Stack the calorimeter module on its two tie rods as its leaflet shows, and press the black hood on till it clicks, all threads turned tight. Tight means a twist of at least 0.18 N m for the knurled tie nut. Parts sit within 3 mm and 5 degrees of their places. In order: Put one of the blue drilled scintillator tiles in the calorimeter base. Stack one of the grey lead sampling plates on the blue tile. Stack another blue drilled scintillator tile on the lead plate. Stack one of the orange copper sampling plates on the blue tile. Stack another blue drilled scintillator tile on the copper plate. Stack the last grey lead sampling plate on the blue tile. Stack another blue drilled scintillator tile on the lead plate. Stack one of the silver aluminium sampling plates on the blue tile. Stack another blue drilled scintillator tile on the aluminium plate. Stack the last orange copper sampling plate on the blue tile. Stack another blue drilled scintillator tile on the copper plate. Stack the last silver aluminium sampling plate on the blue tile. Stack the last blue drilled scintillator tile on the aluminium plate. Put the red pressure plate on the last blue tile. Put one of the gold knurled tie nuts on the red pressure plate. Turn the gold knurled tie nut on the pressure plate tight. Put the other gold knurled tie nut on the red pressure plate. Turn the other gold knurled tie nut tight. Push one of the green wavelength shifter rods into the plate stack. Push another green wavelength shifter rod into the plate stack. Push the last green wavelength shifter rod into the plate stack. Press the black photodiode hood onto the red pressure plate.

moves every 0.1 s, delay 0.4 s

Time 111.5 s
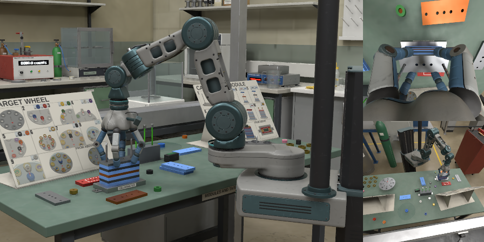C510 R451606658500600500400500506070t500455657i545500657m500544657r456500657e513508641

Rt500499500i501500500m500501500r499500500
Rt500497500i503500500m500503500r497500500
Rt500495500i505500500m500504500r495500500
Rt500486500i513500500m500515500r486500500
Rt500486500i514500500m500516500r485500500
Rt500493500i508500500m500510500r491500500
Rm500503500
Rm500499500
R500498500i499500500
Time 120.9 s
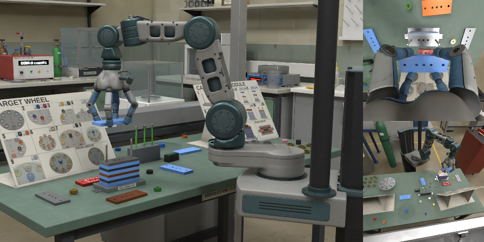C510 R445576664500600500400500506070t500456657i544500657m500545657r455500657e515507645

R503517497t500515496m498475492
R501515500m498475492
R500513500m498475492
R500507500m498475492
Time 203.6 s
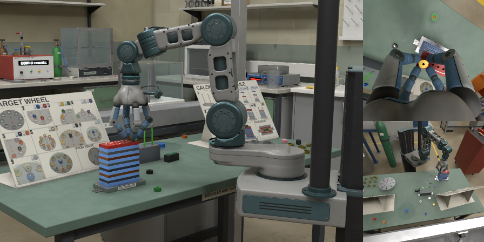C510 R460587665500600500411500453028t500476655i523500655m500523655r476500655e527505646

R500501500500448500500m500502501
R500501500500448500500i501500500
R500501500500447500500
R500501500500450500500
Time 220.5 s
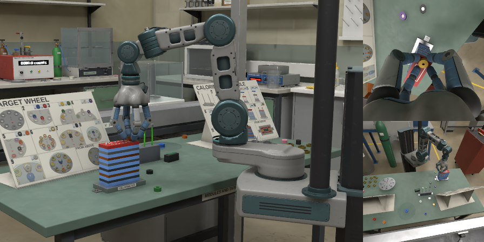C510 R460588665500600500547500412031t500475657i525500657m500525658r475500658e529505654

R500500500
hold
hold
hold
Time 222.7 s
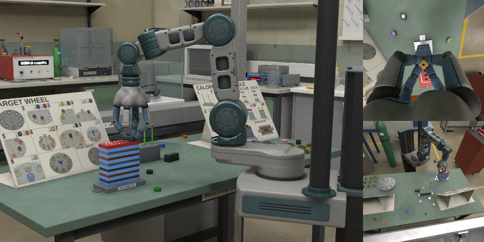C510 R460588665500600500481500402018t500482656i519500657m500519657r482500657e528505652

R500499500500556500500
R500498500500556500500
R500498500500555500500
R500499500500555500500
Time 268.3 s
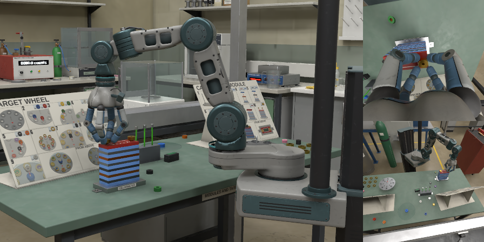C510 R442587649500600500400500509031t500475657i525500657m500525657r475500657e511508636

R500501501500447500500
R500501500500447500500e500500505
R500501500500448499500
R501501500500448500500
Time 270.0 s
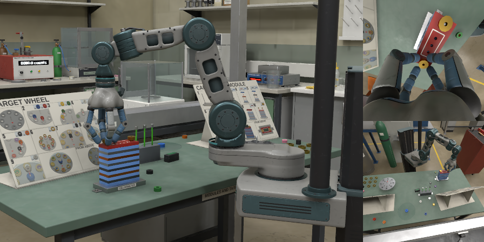C510 R442588649500600500537500407031t500475657i525500657m500525657r475500657e512508645

R500500500500503500500
R500500500500508500500
R500500501500514500500t500504500i496500500m500495500r505500500
R500500500500530500500m500495500r505500500
R500500500500547500500t500504500i501500500m500500499r499500500
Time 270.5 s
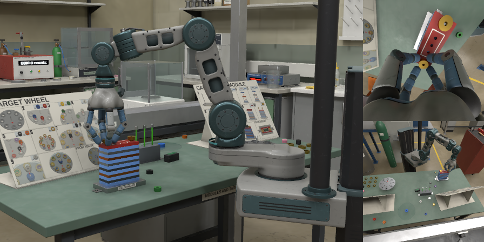C510 R442588649500600500535500406027t500477657i523500657m500523657r477500657e512508645

R500500500500555500500t500504498i492500497m500491496r508500496
R500500500500556500500t500510494i483500491m500482490r518500490
R500500500500556500500t500514492i476500487m500475486r525500486
R500500500500557500500i478500487
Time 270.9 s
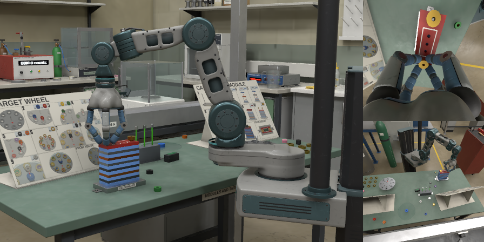C510 R442588649500600500512500401021t500480657i520500657m500520658r480500658e512508644

R500499500500557500500r523500487
R500499500500556500500m500477487
R500499500500556500500
R500499500500557500500
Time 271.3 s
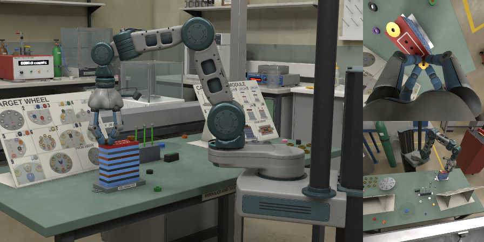C510 R442588649500600500428500430018t500482656i519500657m500518657r482500657e512508641

R500499500500557500500
R500499500500556500500
R500499500500556500500
R500499500500556500500e498502490
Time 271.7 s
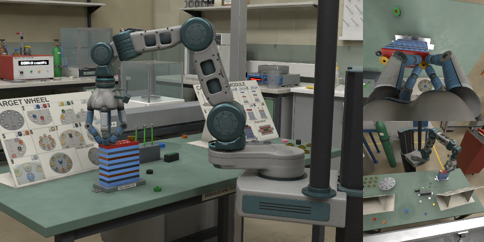C510 R442588649500600500400500496018t500482656i519500656m500518657r482500657e511508637

R500499500500556500500
R500499500500557500500
R500499500500557501500
R500499500500556501500
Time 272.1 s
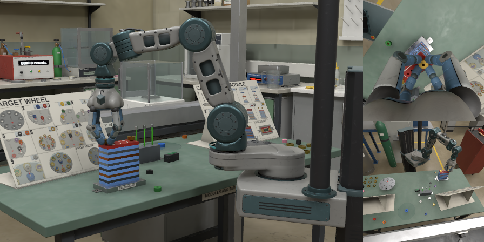C510 R442588649500600500438500578018t500482656i519500656m500518657r482500657e511509634

R500499500500556500500
R500499500500556500500
R500499500500556500500
R500499500500556500500
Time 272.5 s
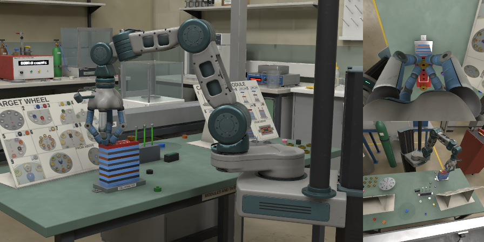C510 R442588649500600500506500600018t500482656i518500656m500518657r482500657e510509631

R500499500500557500500
R500499500501553500500
R500499500501533500500
R500499500500512500500
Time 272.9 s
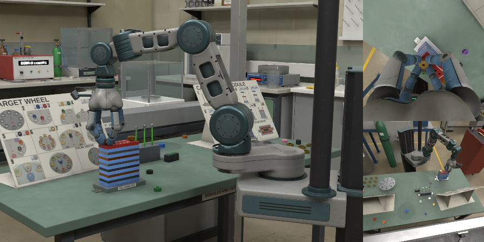C510 R442588649500600500584500555018t500482656i519500656m500518657r482500657e510510629

hold
R500499500500500500500
hold
R500499500500499500500t500507497i489500495m500488494r512500494
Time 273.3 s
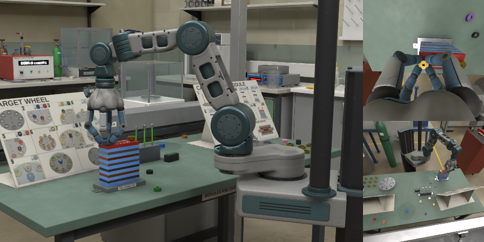C510 R442588649500600500600500497018t500482656i519500656m500518657r482500657e509511627

R500499500500497500500t500499500i499500500m500499500r499500500
R500499500500491500500t500498500i502500500m500502500r498500500
R500499500500480500500t500496500i504500500m500504500r496500500
R500499500500468500500i503500499
R500499500500456500500t500499500
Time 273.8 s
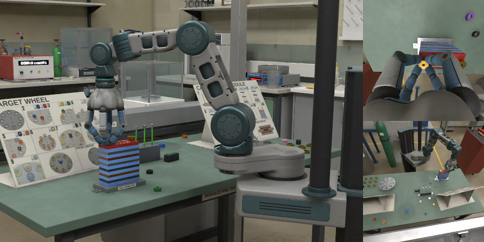C510 R442588649500600500600500498019t500481657i519500657m500519657r481500657e509511627

R500499500500449500500t500499500i501500500m500502500r498500500
R500499501500446500500r498500500
R500499501500446500500t500498501i501500501
R500500500499446500500i501500501m500501500e501499503
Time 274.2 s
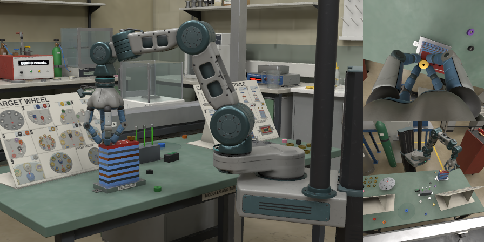C510 R442588649500600500594500533026t500477657i523500657m500523657r478500657e509510628

R500500500499446500500
R500500500500446500500i501500500
R500500500500447500500
R500500500500447500500
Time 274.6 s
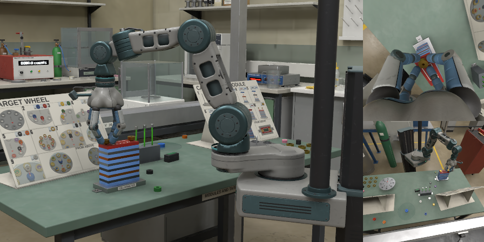C510 R442587650500600500543500590029t500476657i524500657m500524657r476500657e510510630

R500500500500446500500
R501500500500446500500
R500500501500446500500
R500500500500446500500
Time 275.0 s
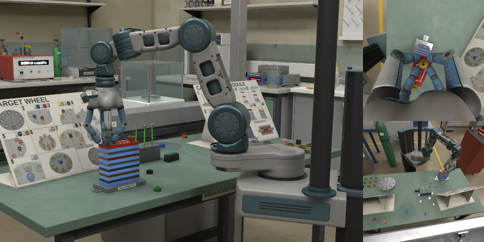C510 R442588649500600500466500594030t500475658i525500657m500525657r476500657e510509632

R500500500500447499500
R500500500500447499500
R500500500500446500500
R500500500500446500500
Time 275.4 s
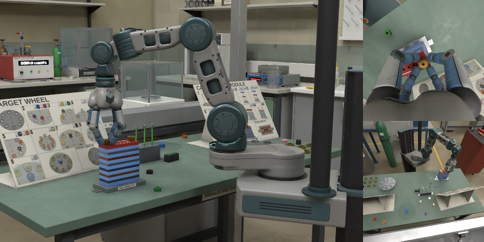C510 R442588649500600500413500550030t500475658i525500657m500525657r476500657e511508635

R500500500500447500500
R500500500500447500500
R500501500500446500500
R501501500500446500500
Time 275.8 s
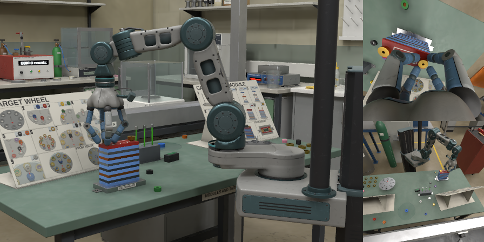C510 R442588649500600500404500473030t500475658i525500657m500525657r476500657e511508638

R500501500500446500500e500500505
R500501500500446500500
R500501500500458500500
R500500501500480500500
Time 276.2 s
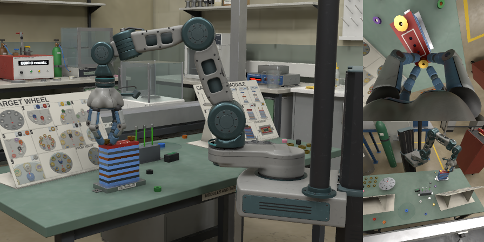C510 R442588649500600500461500408030t500475658i525500657m500525657r476500657e512508641

R500500501500495500500
R500500499
hold
Rt500505500i495500500m500495500r504500500
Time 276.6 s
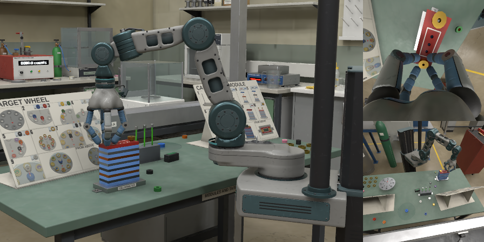C510 R442588649500600500523500403030t500475658i525500657m500525657r476500657e512508644

R500500500500501500500
R500500500500503500500t500505500m500495500r504500500
R500500500500507500500t500501500i495500500m500495500r505500500
R500500500500514500500i501500500m500500499
R500500500500531500500t500503499i498500499m500498499r501500499
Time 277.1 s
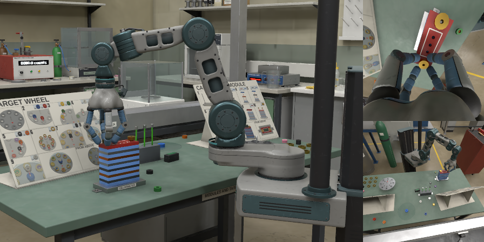C510 R442588649500600500527500404028t500476658i524500657m500524658r476500657e512508644

R500500500500547500500t500509496i489500495m500489495r509500495
R500500500500555500500t500514493i480500490m500480490r517500490
R500500500500556500500t500517491i476500486m500476486r523500487
R500499500500556500500i477500487m500477487r522500488
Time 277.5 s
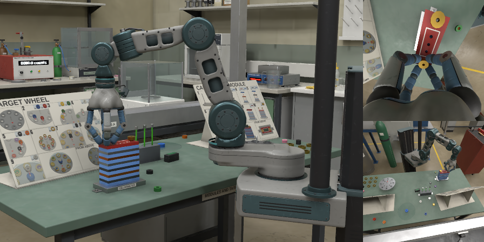C510 R442588649500600500520500402022t500479658i521500658m500520658r480500658e512508644

R500499500500557500500
R500499500500557500500t500515492r521500488
R500499500500556500500
R500499500500556500500
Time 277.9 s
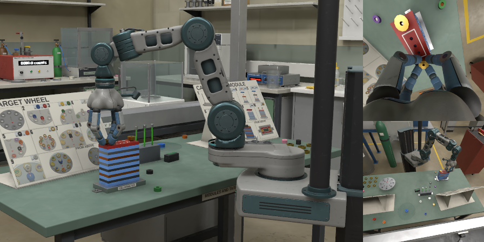C510 R442588649500600500445500417018t500482657i519500657m500518657r482500656e512508641

R500499500500557500500
R500499500500557500500
R500499500500556500500
R500499500500556500500
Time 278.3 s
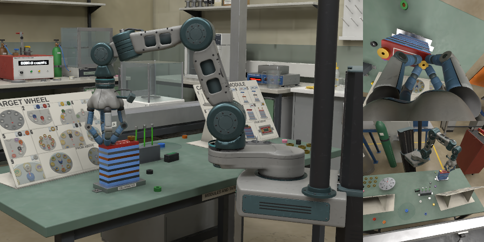C510 R442589650500600500401500485018t500482657i519500657m500518657r482500656e511508638

R500499500500556500500
R499499500500556500500
R499499500500557500500
R499499500500557500500
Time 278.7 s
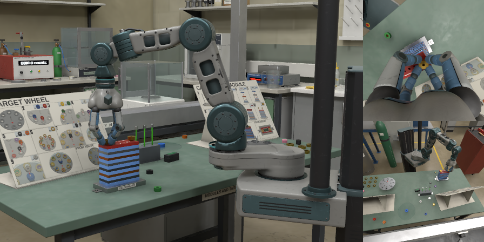C510 R442589649500600500422500563018t500482657i519500657m500518657r482500656e511509635

R500499500501556500500e499503490
R500499500501556500500
R500499500500557500500
R500499500500557500500
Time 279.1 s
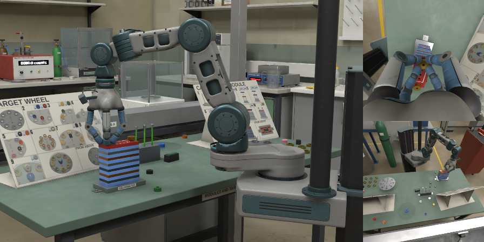C510 R442589649500600499495501600018t500482657i519500657m500518657r482500656e510509632

R500499500500556500500
R500499500500556500500
R500499500500553500500
R500499500500534500500
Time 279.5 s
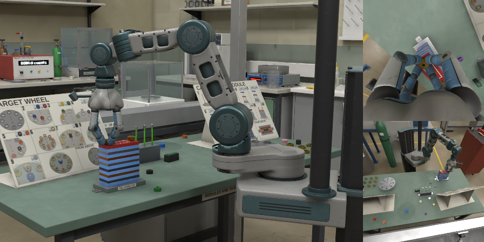C510 R442589649500600500570500571018t500482657i519500657m500518657r482500656e510510629

hold
hold
hold
hold
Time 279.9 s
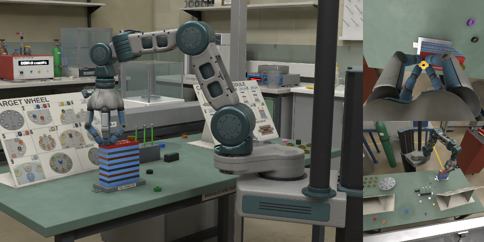C510 R442589649500600500600500498018t500482657i519500657m500518657r482500656e509511627

hold
R500498501
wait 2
R500498500500499500500t500508496i488500494m500488494r511500494
R500498500500495500500t500499500i501500500m500499500r501500500
R500498500500485500500t500498500i502500500m500502500r498500500
R500498500500474500500t500496500i504500500m500504500r496500500
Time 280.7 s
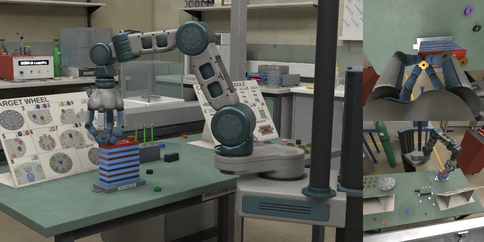C510 R442589649500600500599500487018t500482657i519500657m500518657r482500656e509511627

R500498501500461500500
R501499501500450500500
R501499500500445500500
R500499500500444500500t500499500m500501500
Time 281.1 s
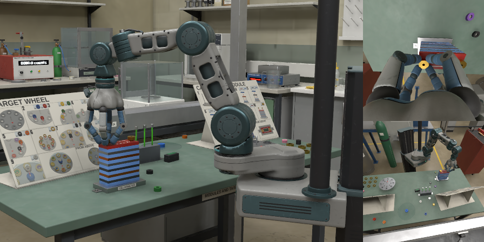C510 R442588649500600500600500503022t500480657i521500657m500521658r480500657e509511627

R499499500500444500500i501500500m500501500r499500500
R500500500500444500500t500499500m500501500r498500500
R501500500499444500500t500499500m500501500
R500500500499445500500i501500500m500501500e500499503
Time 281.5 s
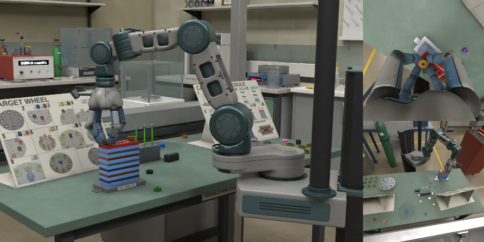C510 R442588649500600500573500569027t500477657i524500657m500523657r477500657e510510629

R500500500500445500500
R500500499500444500500
R500500501500444500500
R500500501500444500500r500500501
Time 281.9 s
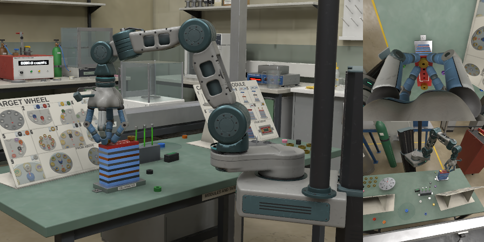C510 R442587649500600500509500600029t500476657i524500657m500524657r476500657e511509631

R500500500500444500500
R500500500500445499500
R500500500500445499500
R500500500500444500500
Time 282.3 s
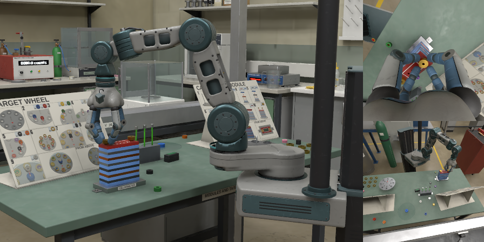C510 R442587650500600500426500567030t500476657i525500657m500525657r475500657e511509633

R501500500500444500500
R500500501500445500500
R500500500500445500500
R500501500500444500500
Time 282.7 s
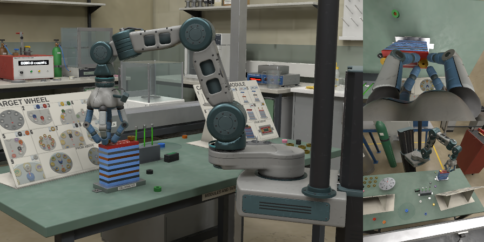C510 R442588649500600500400500491030t500476657i525500657m500525657r475500658e511508636

R500501500500444500500
R500501500500444500500
R500501500500444500500
R500500500500448500500
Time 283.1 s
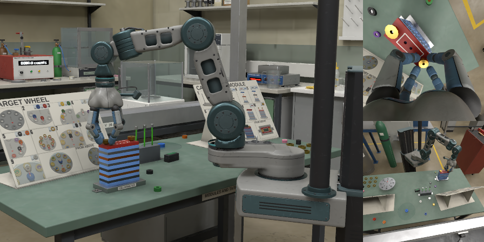C510 R442588649500600500439500421030t500476657i525500657m500525657r475500658e512508640

R500500500500467500500
hold
hold
hold
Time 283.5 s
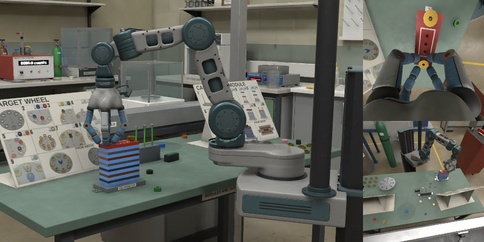C510 R442588649500600500516500401030t500476657i525500657m500525657r475500658e512508644

hold
hold
hold
R500501500
hold
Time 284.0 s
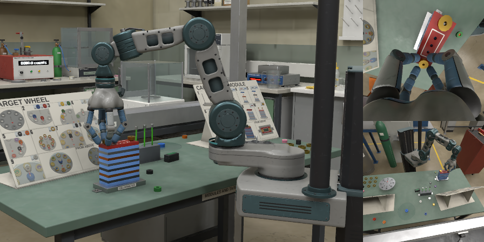C510 R442588649500600500535500406030t500476657i525500657m500525657r475500658e512508645

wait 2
R500500500500501500500t500504500i496500500m500495500r506500500
R500500500500503500500
R500500500500507500500t500504500i496500500m500495500r506500499
R500500500500514500500i496500500m500495500r501500499
R500500500500530500500t500502499i497500499m500496498r505500498
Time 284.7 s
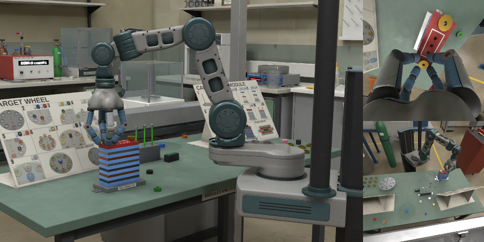C510 R442588649500600500535500406030t500476657i525500657m500525657r475500658e512508645

R500500500500547500500t500508496i488500494m500488494r514500493
R500500500500555500500t500513493i480500489m500480488r523500488e499500489
R500500501500556500500t500515493i478500488m500478488r524500487
R500499500500556500500t500514493m500479488
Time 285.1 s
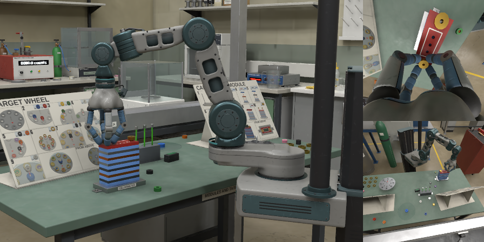C510 R442588649500600500524500403023t500479658i522500658m500520658r479500658e512508644

R500499500500557500500t500513493
R500499500500557500500
R501499500500556500500
R500499500500556500500
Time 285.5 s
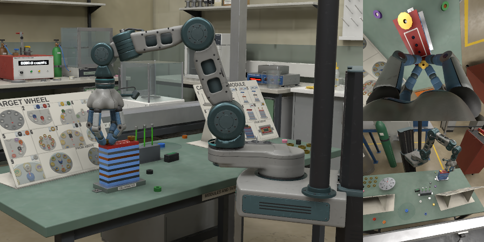C510 R442589649500600500452500413018t500481656i519500656m500518656r482500657e512508641

R500499500500556500500
R500499500500556500500
R500499500500557500500
R500499499500557500500
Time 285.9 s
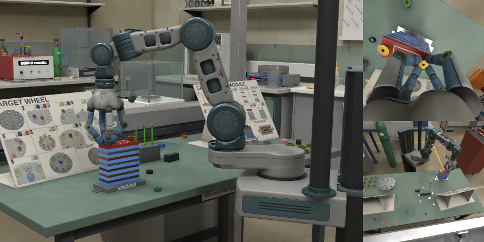C510 R442589649500600500405500467018t500481656i519500656m500518656r482500657e511508638

R500499499500556500500
R500499500500556500500
R500499500500556500500
R500499500500556501500
